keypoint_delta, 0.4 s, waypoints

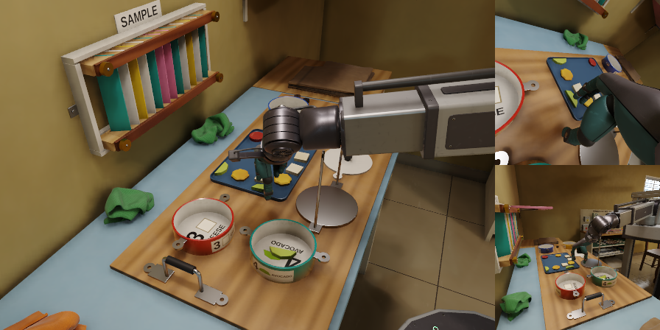R 28 545 686, 1 100 -1, -11 1 99, 56, tips 15 12 122, 24 83 123, 7 83 123, -9 31 78, -18 32 70. Base. Camera 640, -1 58 81, 100 2 0

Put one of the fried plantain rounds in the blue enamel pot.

R519502648529500507468499497t500500500i500500500m500500500r500500499l500500500 B500500500
